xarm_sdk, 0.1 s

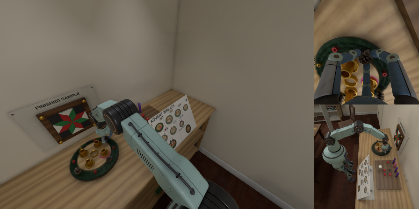R 680 18 63, 15 -2 -99, -92 -37 -14, 27, tips 0 -24 146, 16 9 146, -19 11 146. Base. Camera 30 148 782, 56 -57 -60, -71 -70 0
arm.set_servo_cartesian([680.4, 18.3, 63.0, -172.1, -4.1, -68.4])
arm.set_gripper_position(161)
arm.move_thumb(0.0, -24.4, 146.4)
arm.move_index(16.3, 8.5, 146.2)
arm.move_middle(-18.8, 10.7, 145.8)
base.move(0.0, 0.0, 0.0)

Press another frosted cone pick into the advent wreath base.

arm.set_servo_cartesian([681.1, 19.5, 63.1, -172.1, -4.1, -68.3])
arm.set_gripper_position(171)
arm.move_thumb(0.0, -26.4, 146.4)
arm.move_index(18.3, 9.5, 146.2)
arm.move_middle(-20.8, 11.7, 145.8)
base.move(0.0, -0.1, 0.0)
